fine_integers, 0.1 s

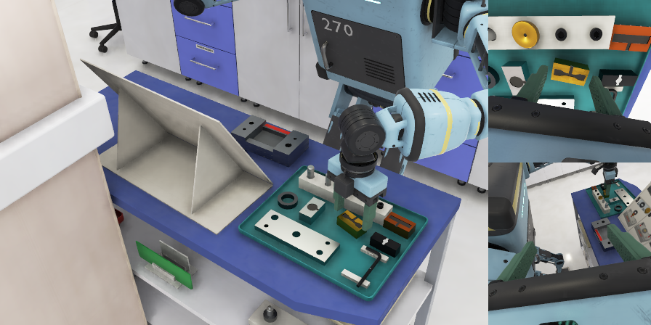R 261 -233 349, 8 88 -46, 100 -8 3, 110. L 551 280 44, 1 0 -100, 20 98 0, 65. Base. Camera 1270 663 839, -57 -53 -63, -65 76 -6
26145,-23315,34942,-16230,-15189,-10093,11000,55104,27994,4446,3130,31167,19,6533,0,0,0

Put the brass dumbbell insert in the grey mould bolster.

26146,-23305,34956,-16227,-15190,-10094,11000,55197,27980,3046,3162,31108,26,6533,7,0,1
